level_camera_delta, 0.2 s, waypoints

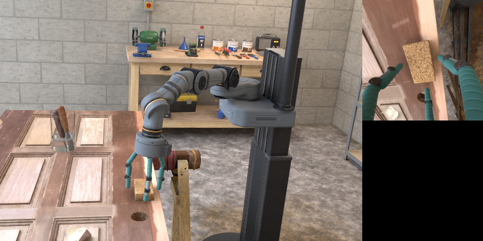R -85 701 1292, -9 99 -7, 77 11 63, 109. Base. Camera 1625, 2 32 95, 100 -6 0

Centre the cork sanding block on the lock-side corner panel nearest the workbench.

R500500500500500500460 B500500500
